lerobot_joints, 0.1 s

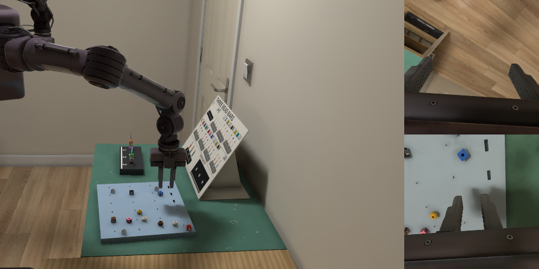R joints 96 66 -124 86 -62 5 -133, 459 -438 94, 0 0 -100, 89 -45 -1, 25. L joints 3 121 0 127 -72 26 130, 350 373 319, 0 0 -100, 0 100 0, 110. Torso joints 808. Base. Camera -267 -1477 764, 59 72 -36, 79 -61 8
{"right_j1.pos": 95.9, "right_j2.pos": 66.0, "right_j3.pos": -123.7, "right_j4.pos": 85.9, "right_j5.pos": -61.9, "right_j6.pos": 4.6, "right_j7.pos": -132.7, "right_grip.pos": 23, "left_j1.pos": 3.1, "left_j2.pos": 121.2, "left_j3.pos": 0.0, "left_j4.pos": 127.1, "left_j5.pos": -72.4, "left_j6.pos": 26.4, "left_j7.pos": 130.5, "left_grip.pos": 100, "t1.pos": 807.6, "forward.pos": 0.0, "left.pos": 0.0, "turn_left.pos": 0.0}

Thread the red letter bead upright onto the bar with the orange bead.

{"right_j1.pos": 95.0, "right_j2.pos": 68.8, "right_j3.pos": -124.5, "right_j4.pos": 79.1, "right_j5.pos": -60.8, "right_j6.pos": 7.1, "right_j7.pos": -141.2, "right_grip.pos": 23, "left_j1.pos": 3.0, "left_j2.pos": 121.3, "left_j3.pos": 0.1, "left_j4.pos": 127.1, "left_j5.pos": -72.4, "left_j6.pos": 26.5, "left_j7.pos": 130.4, "left_grip.pos": 100, "t1.pos": 807.6, "forward.pos": -0.1, "left.pos": -0.2, "turn_left.pos": 0.0}
